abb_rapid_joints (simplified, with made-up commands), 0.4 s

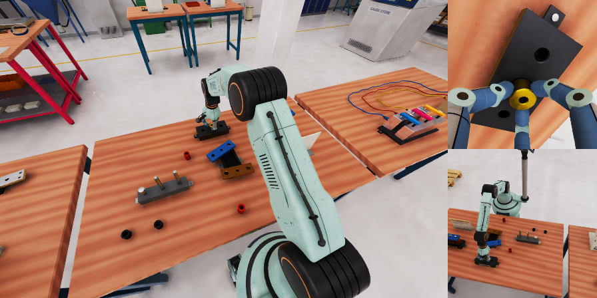R joints -2 48 69 0 49 3, 663 25 58, 16 1 -99, 99 -1 16, 25, tips 0 -20 146, 17 10 146, -19 11 146. Torso joints 312. Base. Head -20 52. Camera 40 184 658, 58 -21 -78, -35 -94 0
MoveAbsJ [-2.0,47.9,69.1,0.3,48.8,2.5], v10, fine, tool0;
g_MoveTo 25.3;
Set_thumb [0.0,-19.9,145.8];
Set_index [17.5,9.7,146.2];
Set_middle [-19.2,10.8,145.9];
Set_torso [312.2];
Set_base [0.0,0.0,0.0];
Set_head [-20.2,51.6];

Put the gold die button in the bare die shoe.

MoveAbsJ [-1.9,48.3,68.8,0.6,49.0,2.3], v10, fine, tool0;
g_MoveTo 29.7;
Set_thumb [0.0,-23.2,146.0];
Set_index [20.0,11.1,146.4];
Set_middle [-22.4,12.0,146.0];
Set_base [0.0,0.1,0.0];
